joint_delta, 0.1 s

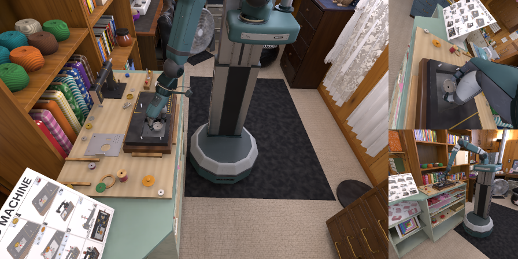R joints 44 56 101 -14 -6, 491 -402 962, -4 -5 -100, 78 -63 0, 23, tips 15 20 124, 15 72 126, 6 45 63. Torso joints 838. Base. Camera 1076 -255 1606, -66 0 -75, -2 100 2

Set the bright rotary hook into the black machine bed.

R500504497499500484t501510498i501489498m500500500 B500500500
